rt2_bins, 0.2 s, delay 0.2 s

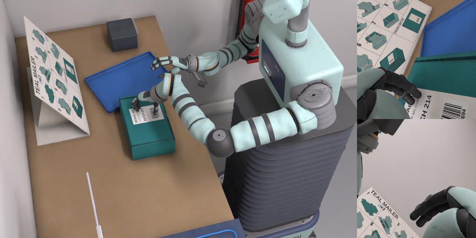R 445 -227 969, 90 -7 -44, 44 -4 90, 39, tips 12 13 105, 18 65 105, 4 66 106. L 515 -124 894, 1 0 -100, -81 59 -1, 51, tips 12 -8 105, 18 -71 105, 3 -71 105. Base. Camera 792 1074 2307, -20 -61 -77, -96 29 2

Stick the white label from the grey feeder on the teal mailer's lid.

0 128 128 128 128 128 128 130 128 128 128 128 128 128 128 128 128 127 158 143 128 129 130 96 128 128 128 128 128 128 128 128 128 128 128 128
